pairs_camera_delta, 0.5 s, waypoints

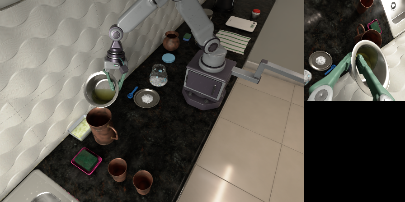R -147 -58 821, -11 83 55, -97 4 -24, 6. Camera 1690, 1 -65 -76

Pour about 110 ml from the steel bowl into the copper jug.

position x=-1 y=+2 z=-4 rotation rx=+3.8 ry=+0.2 rz=-0.2 grip=-6
